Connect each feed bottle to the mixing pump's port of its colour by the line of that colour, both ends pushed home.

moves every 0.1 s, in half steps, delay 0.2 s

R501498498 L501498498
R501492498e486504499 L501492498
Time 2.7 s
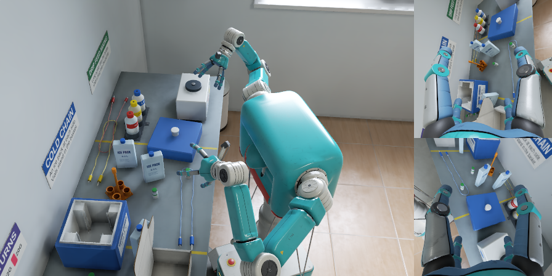C545 R500787630447567448453528584126t500427623i572500623m500572623r428500623e562810679 L491774496449556565583512555126t500573623i573500623m500427623r427500623e538792410

R501478498e458504498 L501480498e508470493
R500460497e441492497 L500462497e512450492
R501448498e440478495 L500448497e511440493
R501442498e440468495 L502442497e508436496
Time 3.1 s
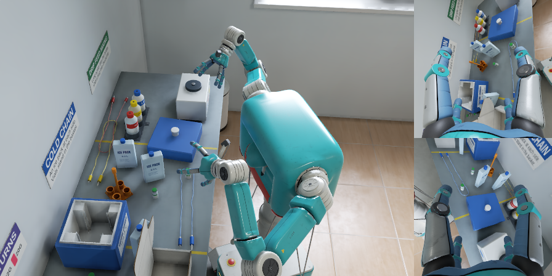C545 R500782630447567448453529584126t500427623i572500623m500572623r428500623e554810678 L491769496449557565583512555126t500573623i573500623m500427623r427500623e539786409

R501448498e449468493 L501450498e508444496
R501454496e456470491 L500456497e508450496
R501462496e459478488 L500464497e509456495
R500478497e460492483 L500480497e509470495
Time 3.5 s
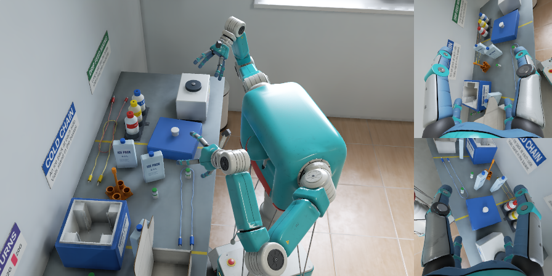C545 R500772630447567448454529584126t500427623i572500623m500572623r428500623e543803677 L491758496449556565583512555126t500573623i573500623m500427623r427500623e541774408

Re472504488 L500494497
hold
hold
hold
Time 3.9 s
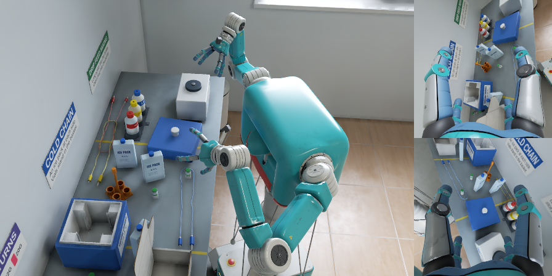C545 R500770630447567448453529584126t500427623i572500623m500572623r428500623e537802675 L491756496449557565583511555126t500573623i573500623m500427623r427500623e542770407

hold
hold
L504496501504502498500
L511496506507504495500e505494497
L516496512511506493500e509492492
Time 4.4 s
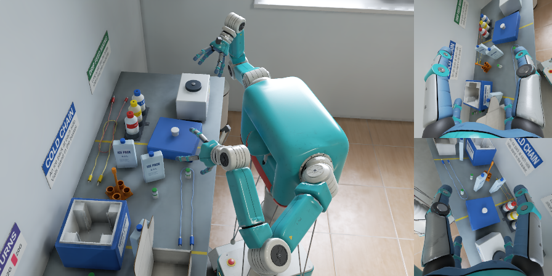C545 R500769630447567448453529584126t500427623i572500623m500572623r428500623e537802675 L491756496449556565583511555126t500573623i573500623m500427623r427500623e542770407

L522494517516508490500e513488490
L527492521522510485500e517488488
L531484522528510481500e521484486
L534484522531508477500e521488486
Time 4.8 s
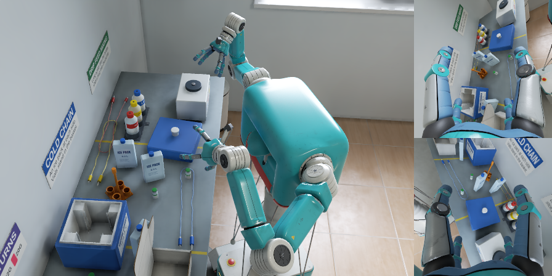C545 R500769630447567448453529584126t500427623i572500623m500572623r428500623e537802675 L495755500458552574586498551126t500573623i573500623m500427623r427500623e545768405

L532476521537508473500e527486483
L529466518543504468500e528482484
L523456513549500465500e532478482
Re501502498 L513452503552494460500e537478483
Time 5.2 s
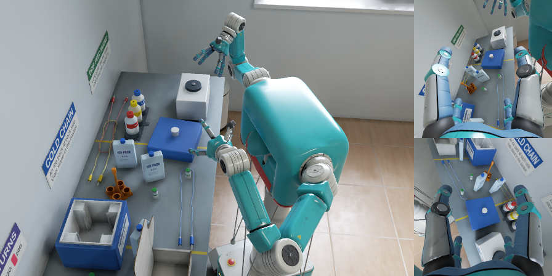C545 R500769630447567448453529584126t500427623i572500623m500572623r428500623e537802675 L502750505471537588585468542126t500573623i573500623m500427623r427500623e550764402

L499444492558488456500e542474482
L482442478561480452500e541480484
L463442463563472450500e544478484
L446450442565464450500e550472486
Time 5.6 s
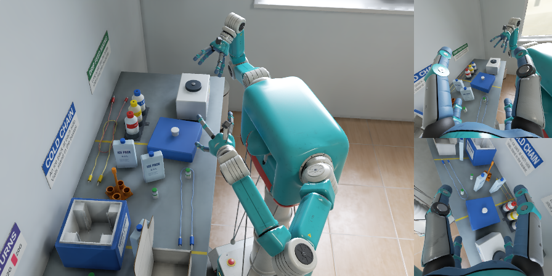C545 R500769630447567448453529584126t500427623i572500623m500572623r428500623e537802675 L502738505470508595565429527126t500573623i573500623m500427623r427500623e559759398

L431460420567454448500
L420478395564446446500
L418500376562440445500e554474490
L422524354562432445500e555476492
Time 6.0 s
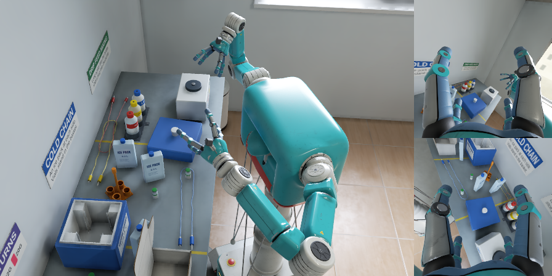C545 R500769630447567448453529584126t500427623i572500623m500572623r428500623e537802675 L485730485434482573522403496126t500573623i573500623m500427623r427500623e570754395

L436550339556426445500e552478496
L458572328551424446500
L484588324548422446500
L513600329542422447500
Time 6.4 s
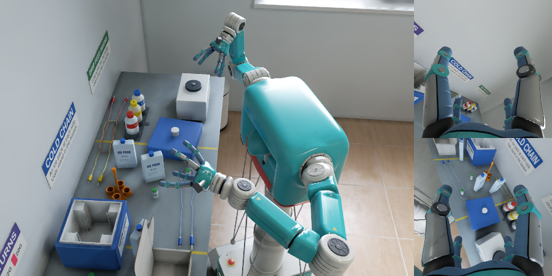C545 R500769630447567448453529584126t500427623i572500623m500572623r428500623e537802675 L473739454404492528497407464126t500573623i573500623m500427623r427500623e582749394

L539608339537424447500
L565610355534426448500
L583606374530430450500
L598598394526436452500
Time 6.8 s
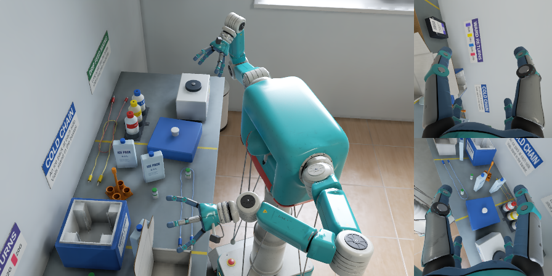C545 R500769630447567448453529584126t500427623i572500623m500572623r428500623e537802675 L480763418407529476493424435126t500573623i573500623m500427623r427500623e593745395

L603584416522442456500
L604572434520450459500
L597560452516456464500
L587548465513462467500
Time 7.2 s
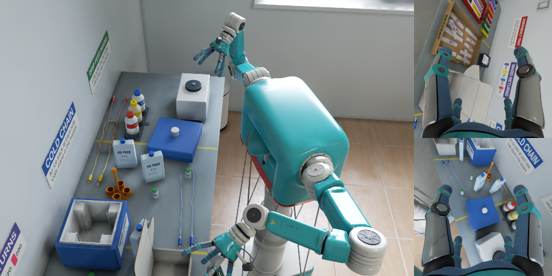C545 R500769630447567448453529584126t500427623i572500623m500572623r428500623e537802675 L502783398438561450502438422126t500573623i573500623m500427623r427500623e601743396

L571534475511470473500
L558524482509478479500
L539516490506486487500
L521508493503492492500
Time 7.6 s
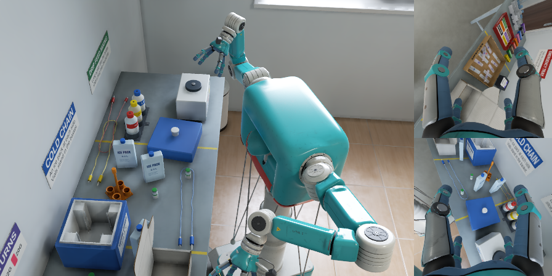C545 R500769630447567448453529584126t500427623i572500623m500572623r428500623e537802675 L518791393465575445509444418126t500573623i573500623m500427623r427500623e605742397

hold
hold
hold
hold
hold
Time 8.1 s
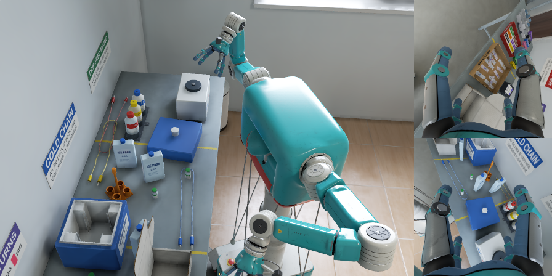C545 R500769630447567448453529584126t500427623i572500623m500572623r428500623e537802675 L521793392469577444510445417126t500573623i573500623m500427623r427500623e606742397

L500498497
hold
L500498497
L500498497
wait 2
B496500495
B488500484
R506496499 B478501468
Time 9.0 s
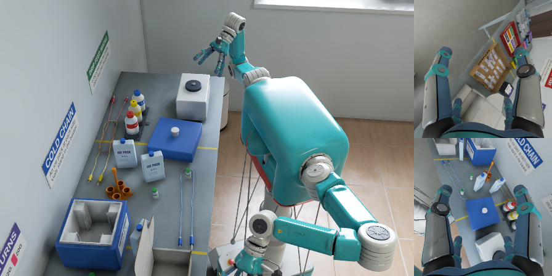C545 R500769630447567448453529584126t500427623i572500623m500572623r428500623e538802675 L521792392469577444510445417126t500573623i573500623m500427623r427500623e606742398

L506496499 B469501452
R507496501 L503496500 B460500441
L497500500 B453500428
R504496498 B448500417
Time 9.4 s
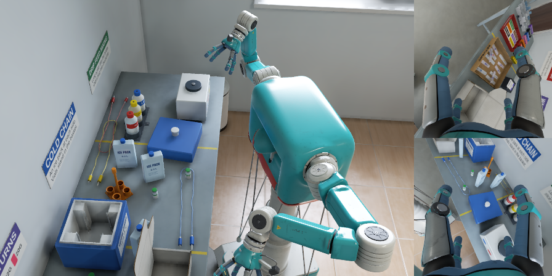C545 R519769638443567452461529587126t500427623i572500623m500572623r428500623e564802680 L519792399464577447503445417126t500573623i573500623m500427623r427500623e603742397

L505498497 B447499413
B448499408
R498498499 L497500500500502500500 B452499405
B459499414
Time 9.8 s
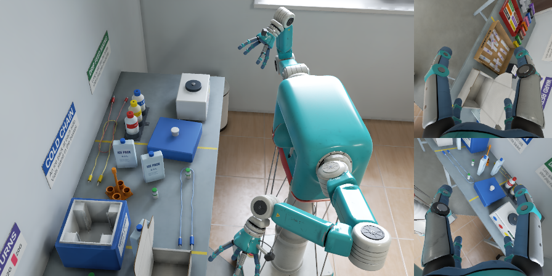C545 R558769651436567463476529593126t500427623i572500623m500572623r428500623e612802684 L517792415456577454489445417126t500573623i573500623m500427623r427500623e599742399

B466499425
R495498496 L495500496 B476500440
L495500496 B487500460
B495500476
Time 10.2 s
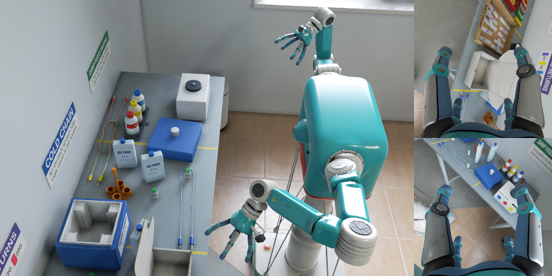C545 R595769658430567475493528596126t500427623i572500623m500572623r428500623e649802682 L513792433448577463474444421126t500573623i573500623m500427623r427500623e590742403

R484500500 L490502500 B499502484
B499502474
B500502462
B500501451
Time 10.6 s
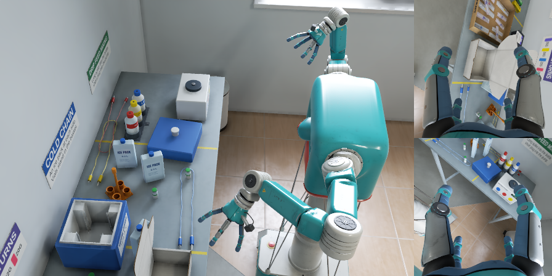C545 R603769660429567480500529596126t500427623i572500623m500572623r428500623e659802681 L506793442446577467468445423126t500573623i573500623m500427623r427500623e582742406

R494498501 B499500439
L490502503 B499500430
R500498500 B500500422
B499499419
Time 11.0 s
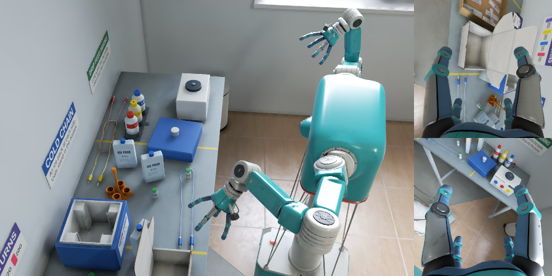C545 R620769662427567490513529595126t500427623i572500623m500572623r428500623e680802674 L494792459442577474458445428126t500573623i573500623m500427623r427500623e561742414

B498497420
B499495418
B499494419
B500493425
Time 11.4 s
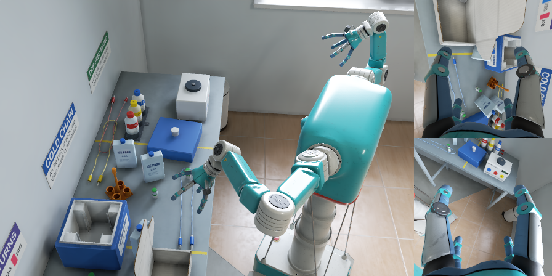C545 R645769659426567506533529590126t500427623i572500623m500572623r428500623e706802658 L478792488438577487444445439126t500573623i573500623m500427623r427500623e534742430

B500492434
B500490444
B501489454
R497496498 B502489467
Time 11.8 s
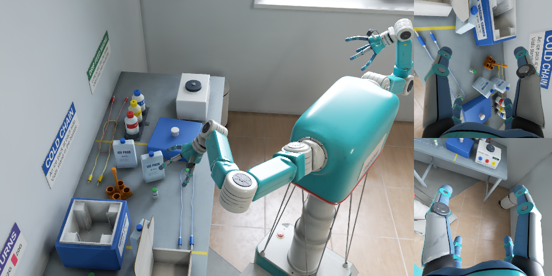C545 R666769652429567520549529582126t500427623i572500623m500572623r428500623e725802641 L470792516436577500433445451126t500573623i573500623m500427623r427500623e515742447

L498500496 B501488485
R494496501 L498500493 B503488494
B510488493
R498498499 L498498499500498500500 B520487495
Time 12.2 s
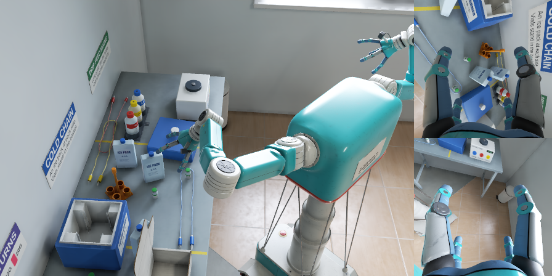C545 R674769649430567525556529578126t500427623i572500623m500572623r428500623e731802634 L467793529437577504429444456126t500573623i573500623m500427623r427500623e508742455

B529489503
B538490503
B545491497
B553491491
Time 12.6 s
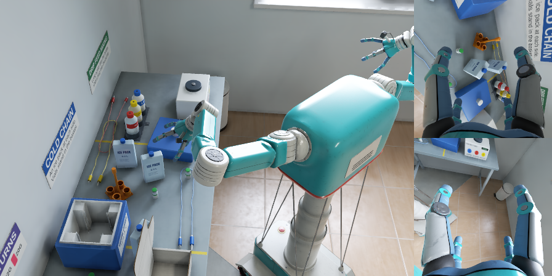C545 R675769654432567530561529574126t500427623i572500623m500572623r428500623e729802636 L461793547437577508427444460126t500573623i573500623m500427623r427500623e496742472

B560490486
B565491484
B567492482
B570492482
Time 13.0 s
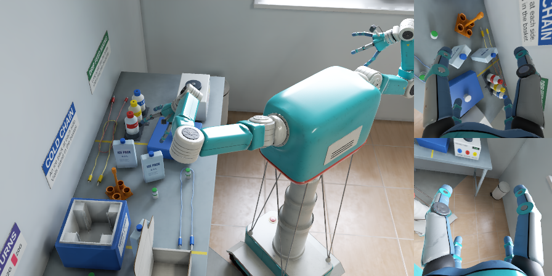C545 R668769668435567536567528568126t500427623i572500623m500572623r428500623e721802646 L445792581438577514424445467126t500573623i573500623m500427623r427500623e474742502

B571494483
B570494483
B568495485
B566495486
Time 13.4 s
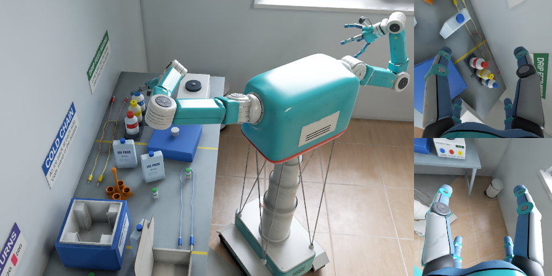C545 R662769686440567543574528561126t500427623i572500623m500572623r428500623e713802658 L431793624440577521420445475126t500573623i573500623m500427623r427500623e452742542

B561495488
B555495491
B548495496
B540495500
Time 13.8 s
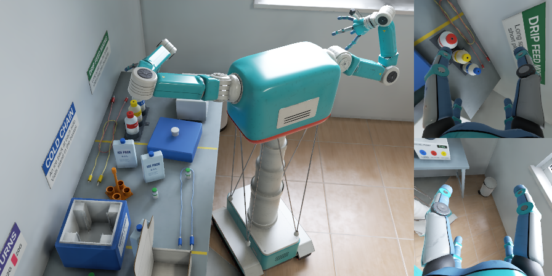C545 R658769701443567548579528554126t500427623i572500623m500572623r428500623e706802669 L423793659442577526419445482126t500573623i573500623m500427623r427500623e435742578

B531495505
B522495510
B513494514
hold
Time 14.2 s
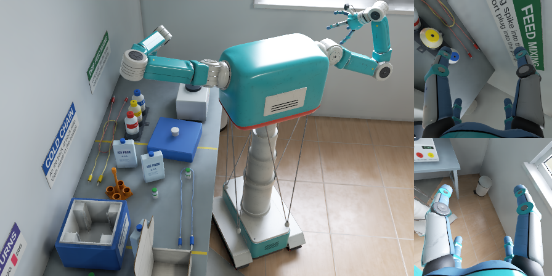C545 R656769712446567551582529550126t500427623i572500623m500572623r428500623e702802676 L418793682443577528418445487126t500573623i573500623m500427623r427500623e427742598

hold
hold
hold
hold
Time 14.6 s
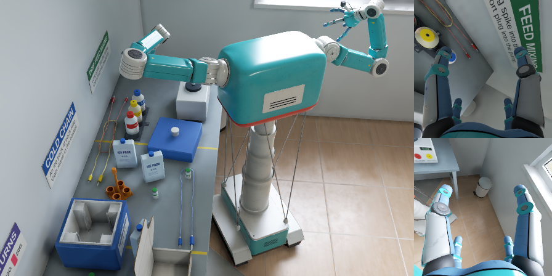C545 R653769715445567549581529552126t500427623i572500623m500572623r428500623e701802681 L417792680443577527418445485126t500573623i573500623m500427623r427500623e428742596

L491504495493498502500t500497500i497500500m500503500r503500500 B500500500
L480510484486498502500t500489500i489500500m500511500r511500500
L462524470480496502500t500488500i488500500m500512500r512500500
L447534450476492504500t500490500i489500500m500511500r511500500
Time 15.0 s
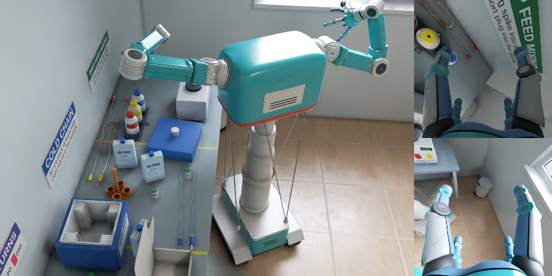C545 R653769716445567549581529552126t500427623i572500623m500572623r428500623e700802682 L416793680442577524419443486126t500571623i571500623m500429623r429500623e427742597

L441542435476488504500t500493500i489500500m500511500r511500500
R501498498 L440546431478486503500t500494500i489500500m500511500r511500500
L443548427480484499500t500495500i489500500m500511500r511500500
L448546420481482498500t500495500i489500500m500511500r511500500
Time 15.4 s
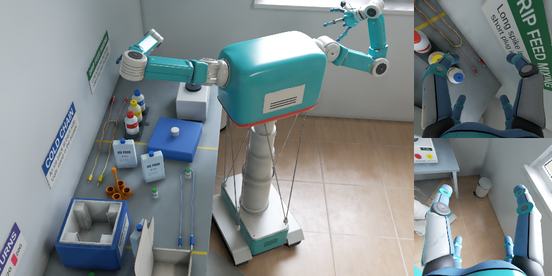C545 R653769716445567549581528552126t500427623i572500623m500572623r428500623e701802681 L403803666439579505421439490097t500557624i554500624m500446624r446500624e429743593

L455544415483480499500t500493500i489500500m500511500r511500500
L456544414484480498500t500492500i488500500m500512500r512500500
L462544413485480496500t500491500i488500500m500512500r512500500
L466544411487480494500t500491500i488500500m500512500r512500500
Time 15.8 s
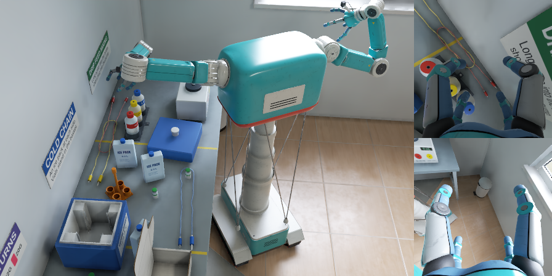C545 R653769715445567549581529552126t500427623i572500623m500572623r428500623e701802681 L393812650440579488422439488080t500550624i543500624m500457624r457500624e431741589

L468544408487478494500t500491500i487500500m500513500r513500500
L470544407488476493500t500488500i489500500m500511500r511500500
L475542406489476491500t500487500i494500500m500506500r506500500
L478542406487478490500t500487499i496500499m500504499r504500499
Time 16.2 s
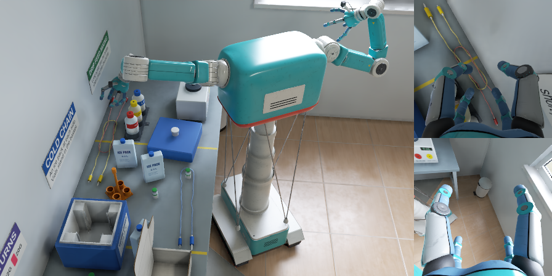C545 R653769715445567549581529552126t500427623i572500623m500572623r428500623e701802681 L386822630447580471421441482055t500539624i529500624m500471624r471500624e432741587

L482542404487478490500t500494498i490500497m500510497r510500497
L485542404489476488500t500484493i473500487m500527487r527500487
L488542403490476487500t500497499i495500498m500505498r505500498
L490542403490476487500t500487496i486500493m500514493r514500493
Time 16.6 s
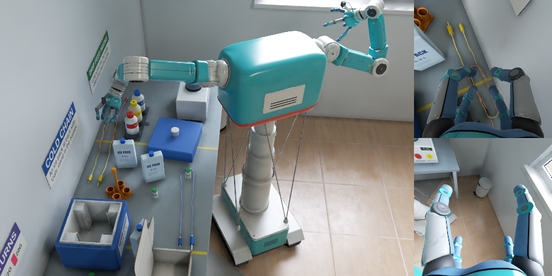C545 R653769716445567549581529552126t500427623i572500623m500572623r428500623e701802681 L381832609459580456421445473033t500526622i520500622m500480622r480500622e432742586

L493542403490476487500t500504504i515500506m500486506r486500506
L495542404490476487500i513500505r487500505
L498546403490476484500
L501546406490478484500t500503501m500493502
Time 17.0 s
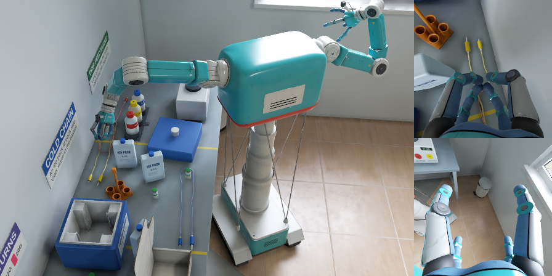C545 R653769716445567549581529552126t500427623i572500623m500572623r428500623e701802681 L380842588477579444421450463018t500518621i513500619m500487619r487500619e430746588

L504546411493480487500
L505542423495486491500
L505536443497492495500
L502532458
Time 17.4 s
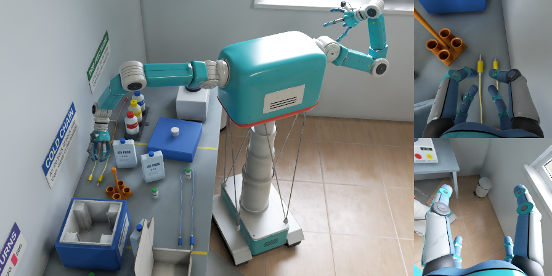C545 R653769716445567549581529552126t500427623i572500623m500572623r428500623e701802681 L380852569494577436423456454032t500523623i523500623m500477623r477500623e426755590

L502524476e493520512
L503516487e495512509
L501506498
hold
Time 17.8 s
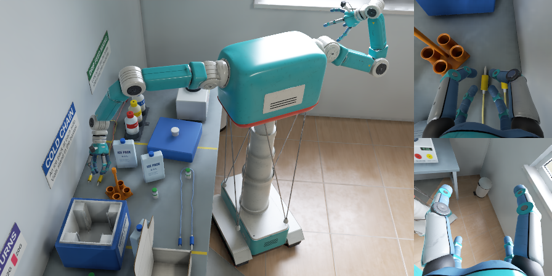C545 R653769715445567549581529552126t500427623i572500623m500572623r428500623e701802681 L381859561497576435423457453033t500523623i523500623m500477623r477500623e425759592

hold
L501498498
hold
hold
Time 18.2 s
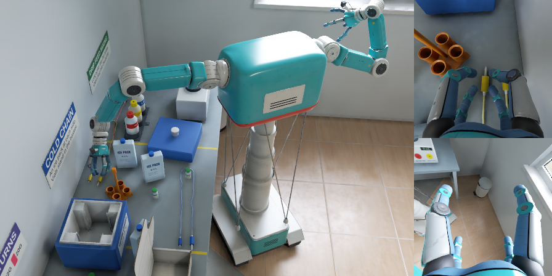C545 R653769715445567549581528552126t500427623i572500623m500572623r428500623e701802681 L381860561497576435423457453033t500523623i523500623m500477623r477500623e425759592

hold
hold
hold
hold
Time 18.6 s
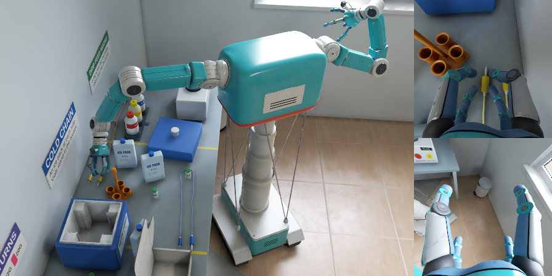C545 R653769715445567549581528552126t500427623i572500623m500572623r428500623e701802681 L381859560497576435423457453033t500523623i523500623m500477623r477500623e425759592

hold
L499506504500502500500
L496514505500504500500
L495518506501504498500
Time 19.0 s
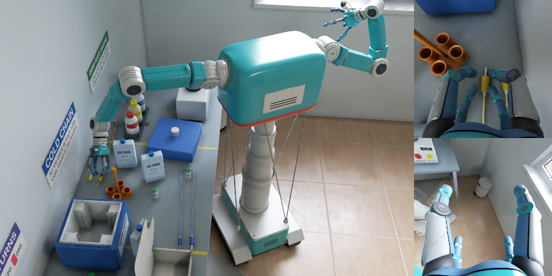C545 R653769715445567549581529552126t500427623i572500623m500572623r428500623e701802681 L381860560497576435423457453033t500523623i523500623m500477623r477500623e425760592

L495518503500504500500
L498516503
R500498500 L499514502
L500508500
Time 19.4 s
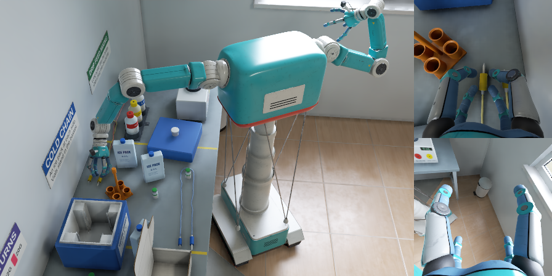C545 R653769715445567549581529552126t500427623i572500623m500572623r428500623e701802681 L380864562495576436422457455033t500523623i523500623m500477623r477500623e424764594

L500504500
hold
hold
hold
